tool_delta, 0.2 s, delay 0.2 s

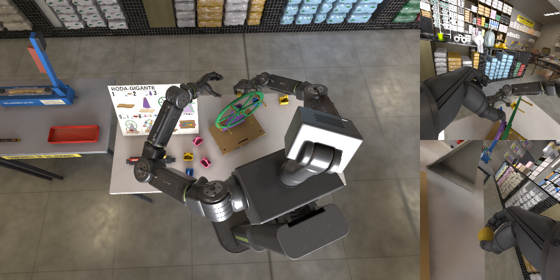R 179 1155 732, -16 99 -2, -93 -14 35, 24, tips 13 21 104, 20 58 105, 4 57 105, -9 35 48, -18 35 43. L 46 805 543, 81 58 2, -8 15 -99, 67, tips 13 1 104, 18 -78 106, 3 -79 105, -10 -79 102, -24 -81 89. Base. Camera 1228, 1 93 36, 100 -1 0

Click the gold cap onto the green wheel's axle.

R507483480464510485485t502518495i500490497m501492497r500500500l500500500 L453477583479486530485t500491500i500507500m500508500r500508500l500510502 B500500500
